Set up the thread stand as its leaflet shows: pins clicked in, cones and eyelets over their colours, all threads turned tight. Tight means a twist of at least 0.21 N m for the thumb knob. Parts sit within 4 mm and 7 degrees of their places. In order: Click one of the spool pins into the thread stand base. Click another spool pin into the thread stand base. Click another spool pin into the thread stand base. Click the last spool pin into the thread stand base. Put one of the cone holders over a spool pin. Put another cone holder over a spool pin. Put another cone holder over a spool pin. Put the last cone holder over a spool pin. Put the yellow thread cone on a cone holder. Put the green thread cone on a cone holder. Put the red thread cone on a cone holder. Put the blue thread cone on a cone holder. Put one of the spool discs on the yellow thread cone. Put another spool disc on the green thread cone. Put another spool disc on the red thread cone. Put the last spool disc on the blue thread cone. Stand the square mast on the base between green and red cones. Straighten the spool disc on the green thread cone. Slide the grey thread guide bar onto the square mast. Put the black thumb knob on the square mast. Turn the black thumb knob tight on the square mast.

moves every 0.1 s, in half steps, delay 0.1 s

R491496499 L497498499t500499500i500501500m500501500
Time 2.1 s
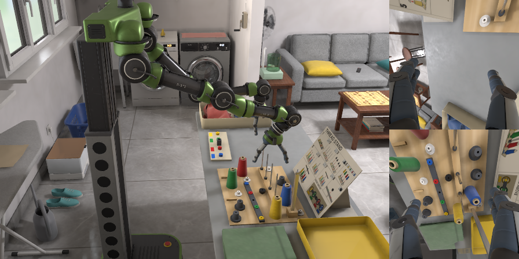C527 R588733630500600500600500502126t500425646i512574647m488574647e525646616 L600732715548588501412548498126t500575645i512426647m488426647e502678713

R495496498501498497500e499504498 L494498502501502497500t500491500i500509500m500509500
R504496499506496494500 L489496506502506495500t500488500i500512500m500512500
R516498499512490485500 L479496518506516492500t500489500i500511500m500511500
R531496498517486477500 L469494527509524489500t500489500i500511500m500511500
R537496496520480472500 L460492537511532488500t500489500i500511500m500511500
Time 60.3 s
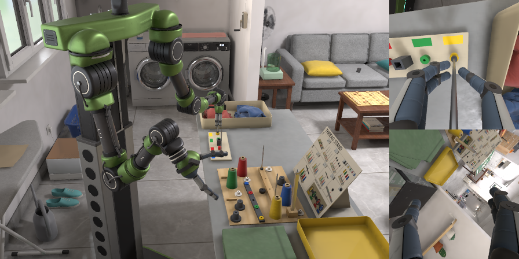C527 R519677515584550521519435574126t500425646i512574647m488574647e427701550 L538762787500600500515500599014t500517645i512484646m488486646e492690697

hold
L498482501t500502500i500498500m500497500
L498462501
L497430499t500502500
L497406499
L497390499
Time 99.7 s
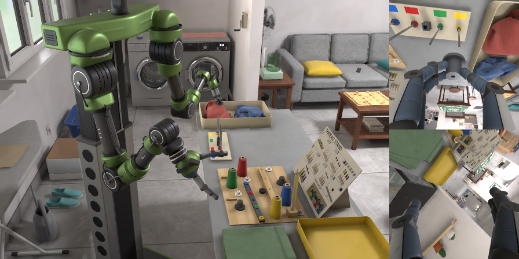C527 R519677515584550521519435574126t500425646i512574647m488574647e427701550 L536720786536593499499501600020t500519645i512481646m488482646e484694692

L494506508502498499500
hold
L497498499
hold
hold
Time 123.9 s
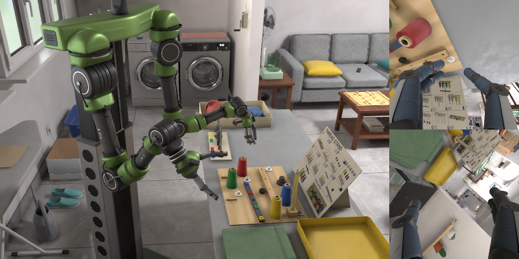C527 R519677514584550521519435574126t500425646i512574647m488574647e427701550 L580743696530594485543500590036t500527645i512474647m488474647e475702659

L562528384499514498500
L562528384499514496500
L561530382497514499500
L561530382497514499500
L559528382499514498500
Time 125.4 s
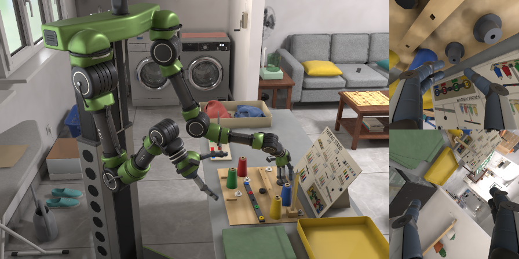C527 R519677514584550521519435574126t500425646i512574647m488574647e427701551 L613765634528593477563500578036t500527645i512474647m488474647e503696650

hold
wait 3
L499498503
hold
hold
hold
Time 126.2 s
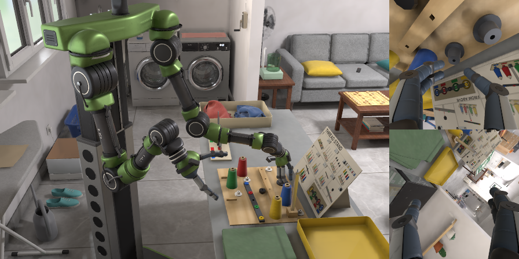C527 R519677514584550521519435574126t500425646i512574647m488574647e427701551 L613765634528593477563500578036t500527645i512474647m488474647e503696650

L498510501
L498524501
L498540501
L498548501
L498544501
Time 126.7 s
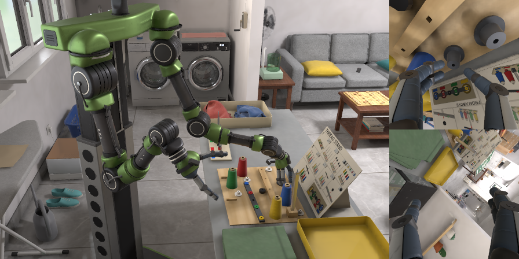C527 R519677514584550521519435574126t500425646i512574647m488574647e427701551 L613770634528593477563500578036t500527645i512474647m488474647e504695650

L498532501
L498516501
hold
hold
hold
Lt500496500i500504500m500504500
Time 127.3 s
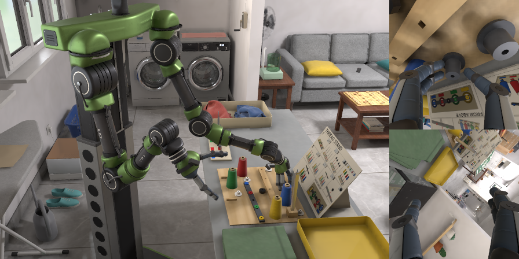C527 R519677514584550521519435574126t500425646i512574647m488574647e427701551 L613775634528593477563500578036t500527645i512474647m488474647e506694649

Lt500490500i500510500m500505500
Lt500495500i500505500m500505500
Lt500495500i500505500m500505500
Lt500500499i500501500m500505500
Lt500498499i500502499m500501499
Lt500495499i500504499m500502499
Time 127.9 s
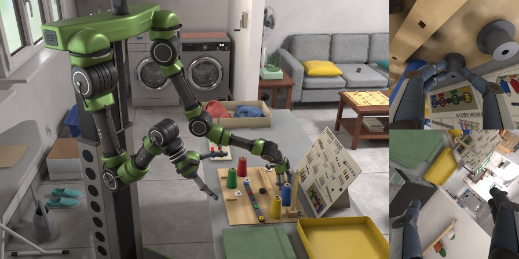C527 R519677514584550521519435574126t500425646i512574647m488574647e427701551 L613775634528593477563500578023t500521646i512480647m488481647e506694649

Lt500492498i500506498m500504499
Lt500492498i500507498m500504499
Lt500492497i500508497m500505498
Lt500493498i500508498m500504499
Lt500495498i500506498m500503499
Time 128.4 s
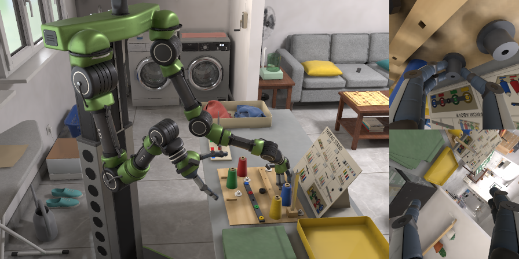C527 R519677514584550521519435574126t500425646i512574647m488574647e427701551 L613775634528593477563500578020t500519645i512480646m488482646e506694649

Lt500495499
hold
L497496499
L497484499
L495466504
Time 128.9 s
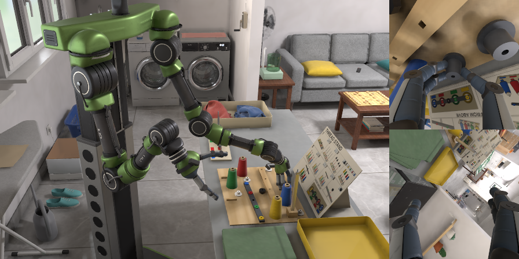C527 R519677514584550521519435574126t500425646i512574647m488574647e427701551 L613775634528593477563500578021t500519645i512480646m488482646e506694649

L483442523502498499500
L466426548502494499500
L446426571500492500500
L433434589500490500500t500494498i500507498
L426446597500490500500t500493497m500504499
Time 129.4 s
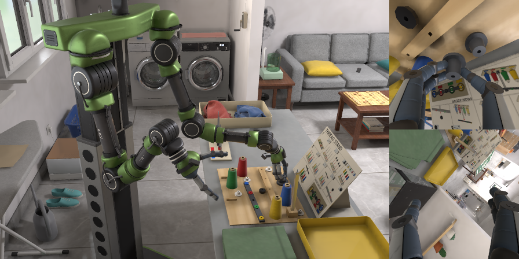C527 R519677514584549521519435574126t500425646i512574647m488574647e427701551 L607762643529593479560500580021t500519645i512480646m488482646e497698652

L424452600500488500500t500492497i500508498
L424456600500488500500m500505499
L425458602500488500500
L425458602500488500500
L423458603500488500500
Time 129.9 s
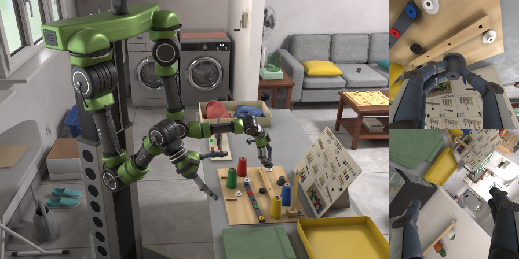C527 R519677514584549521519435574126t500425646i512574647m488574647e427701550 L593753663531593481554500584020t500518645i512480647m488482646e480702657

L423456601500488500500
L423456603500488500500
L425458602501488502500
L425458602503486501500
L425458602503486501500
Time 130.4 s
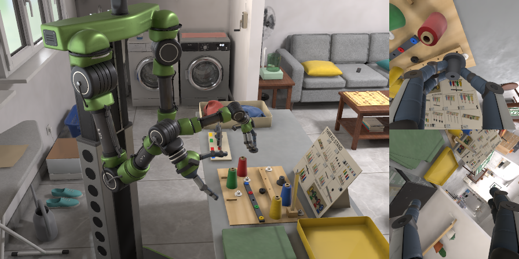C527 R519677514584549521519435574126t500425646i512574647m488574647e427701550 L575743687532593483545500589020t500518645i512480647m488482646e468702656

L423456601502488499500
L423456601500488500500
L423456601500488500500
L425458602500488500500
L425458602501488502500t500494498
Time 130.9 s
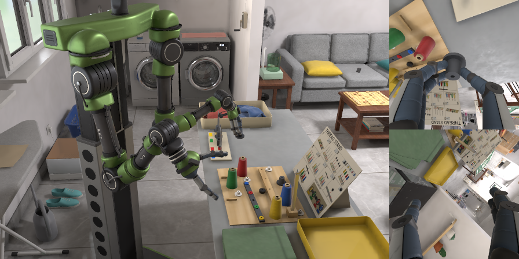C527 R519677514584549521519435574126t500425646i512574647m488574647e427701550 L559734709534593487536500593020t500518645i512480647m488482646e464702654

L425456602503488501500t500495499i500507498m500504498
L425456602501488502500t500496499m500503498
L424456600500488500500m500503499
L429460594500488500500i500506498
L441468575500490500500
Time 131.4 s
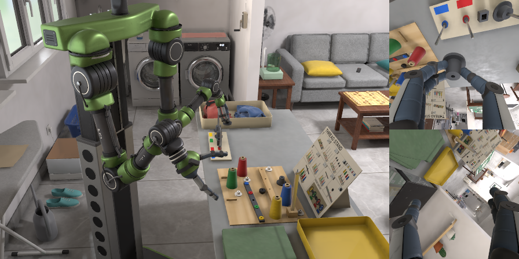C527 R519677514584550521519435574126t500425646i512574647m488574647e427701550 L543725731535593489528500596021t500519645i512480647m488482646e468702656

L459478554
L476488529503496501500
L489494512
hold
hold
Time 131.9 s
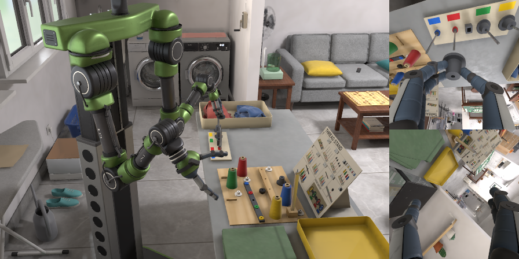C527 R519677515584550521519435574126t500425646i512574647m488574647e427701550 L536721741535593492524500597021t500519645i512480647m488482646e471702661

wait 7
L497500499
hold
hold
L496498499
hold
hold
L497514499498500501500
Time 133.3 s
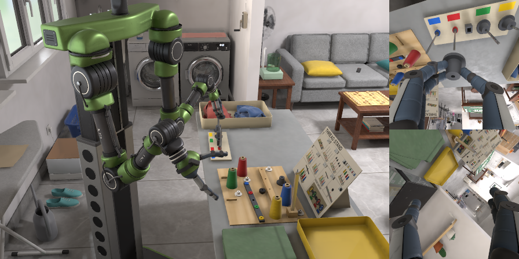C527 R519677514584550521519435574126t500425646i512574647m488574647e427701550 L536721741535593492524499597021t500519645i512480647m488482646e471702660

L497530499497500503500
L497546499498500505500
L497548499499500504500
L496544499499500504500
L496536499
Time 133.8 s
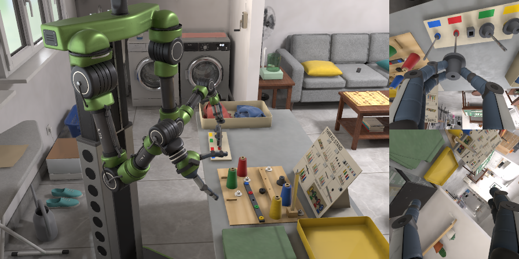C527 R519677514584550521519435574126t500425646i512574647m488574647e427701550 L536728740532594491524502597021t500519645i512480647m488482646e470702659

L496536501
L498544501
L498568501
L498590501
L496608501
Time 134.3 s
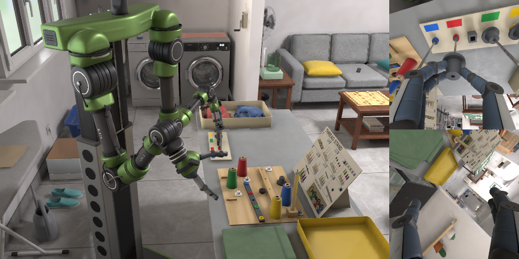C527 R519677514584550521519435574126t500425646i512574647m488574647e427701550 L536740740531595490524502597021t500519645i512480647m488482646e469702658

L496614501
L496606499t500494498i500507498m500504498
L497592499t500493498i500508498m500505498
L497568499
L498544501
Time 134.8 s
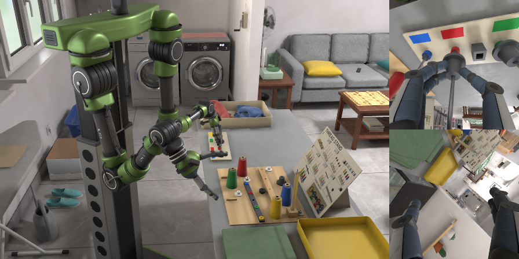C527 R519677514584550521519435574126t500425646i512574647m488574647e428701550 L536763740531594490524502597020t500519645i512481647m488483646e468702656

L496522501t500492498
Lt500495498i500506498m500502499
hold
hold
Lt500497500i500503499m500502500
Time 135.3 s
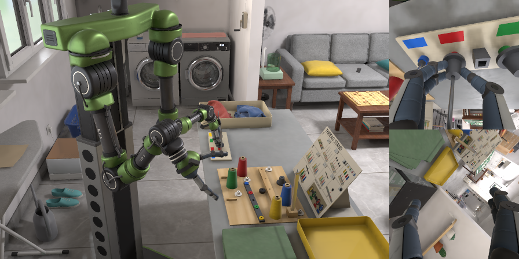C527 R519677514584550521519435574126t500425646i512574647m488574647e427701550 L536767740531594491524502597020t500519645i512480647m488482645e468702657

Lt500500501i500500501m500501500
Lt500501500i500499500m500499500
Lt500502500i500497500m500497500
Lt500504500i500496500m500496500
Lt500506500i500495500m500494500
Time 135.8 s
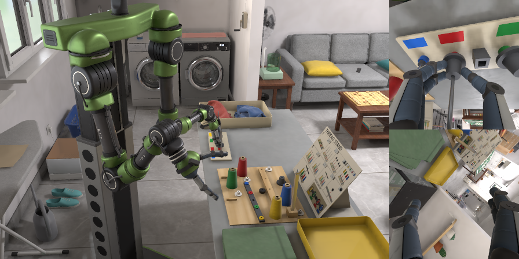C527 R519677514584550521519435574126t500425646i512574647m488574647e427701550 L536767740531595491524502597025t500521646i512478647m488480646e468702657

hold
Lm500497501
hold
hold
Li500501500
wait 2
L498482501t500501500i500499500m500499500
L498464501
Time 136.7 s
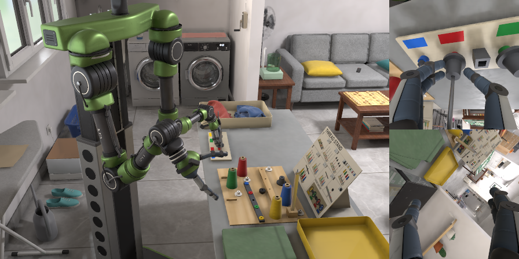C527 R519677514584550521519435574126t500425646i512574647m488574647e427701550 L536767740531595491524502597035t500527646i512475647m488475647e468702657

L498434501
L497412499m500499500
L498396501
L497392499
L501390497
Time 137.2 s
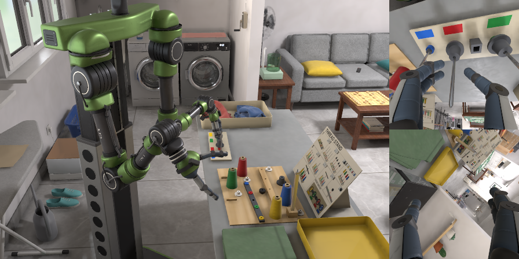C527 R519677514584550521519435574126t500425646i512574647m488574647e427701550 L536751740531595491524502597037t500528646i512474647m488474647e468702656

L508396491
L533422466
L558456436499500498500
L580488413
L588506404
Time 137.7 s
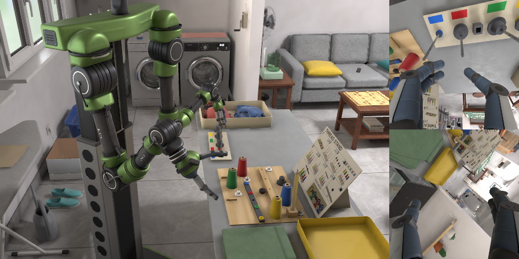C527 R519677515584550521519435574126t500425646i512574647m488574647e427701550 L543734733532594491524501597037t500528646i512474647m488474647e469702657

L590516404
L588520404
L586524405499502498500
L585526403
L583528404499500496500
